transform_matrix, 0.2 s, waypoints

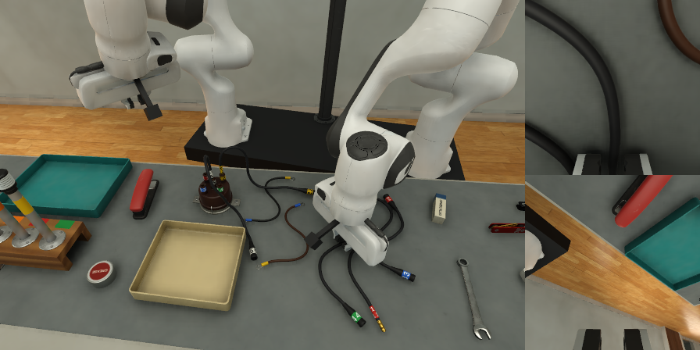R 476 -360 1121, -25 -34 -91, 81 -59 0, 15. L 516 129 838, 0 0 -100, -69 -72 0, 16. Camera 972 89 1440, -70 -23 -67, -28 96 -3
right matrix: 0.531 0.810 -0.248 0.476 0.735 -0.586 -0.340 -0.360 -0.421 -0.001 -0.907 1.121; gripper: 0.015
left matrix: 0.723 -0.691 0.002 0.516 -0.691 -0.723 -0.002 0.129 0.003 0.000 -1.000 0.838; gripper: 0.016

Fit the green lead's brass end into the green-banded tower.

right matrix: 0.532 0.810 -0.248 0.476 0.735 -0.587 -0.340 -0.360 -0.421 -0.001 -0.907 1.121
left matrix: 0.667 -0.745 0.018 0.510 -0.745 -0.667 -0.021 0.130 0.028 0.000 -1.000 0.859
